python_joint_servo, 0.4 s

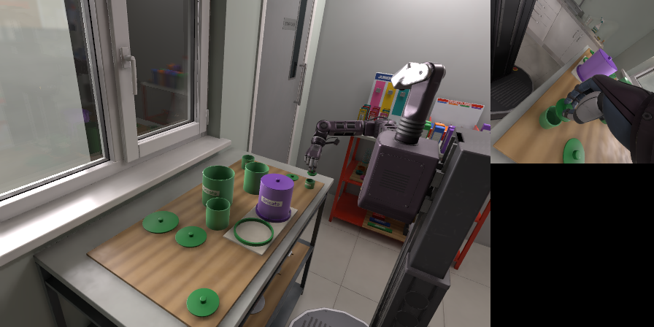R joints 58 81 -68 106 125 -71 -81, 363 -276 98, -1 9 -100, -8 99 9, 8, tips 13 30 105, 21 49 105, 5 51 106, -9 36 47, -18 35 43. Torso joints 666. Base. Camera 66 904 667, 43 -79 -43, -85 -52 9
arm.servo_j([1.014, 1.419, -1.186, 1.846, 2.175, -1.247, -1.409])
arm.gripper.move(0.008)
arm.move_thumb(0.013, 0.030, 0.105)
arm.move_index(0.021, 0.049, 0.105)
arm.move_middle(0.005, 0.051, 0.106)
arm.move_ring(-0.009, 0.036, 0.047)
arm.move_little(-0.018, 0.035, 0.043)
torso.move(0.666)
base.move(0.000, 0.000, 0.000)

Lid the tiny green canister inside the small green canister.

arm.servo_j([0.991, 1.409, -1.196, 1.834, 2.157, -1.229, -1.437])
arm.gripper.move(0.000)
arm.move_thumb(0.014, 0.043, 0.101)
arm.move_index(0.019, 0.045, 0.104)
arm.move_middle(0.005, 0.043, 0.103)
